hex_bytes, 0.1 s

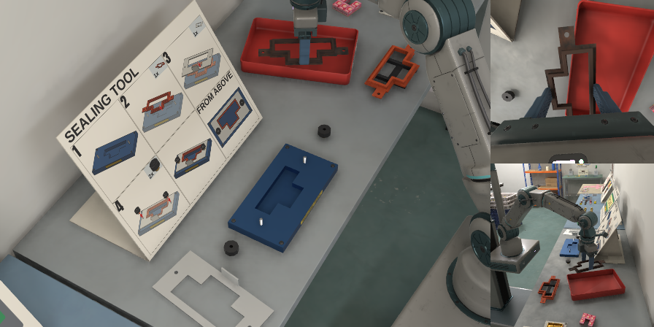R 91 1100 1264, 0 100 -2, 1 2 100, 71. Base. Camera 1194, -2 76 65, 100 3 0

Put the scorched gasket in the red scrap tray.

8188E983E80D7F88C7743800800800
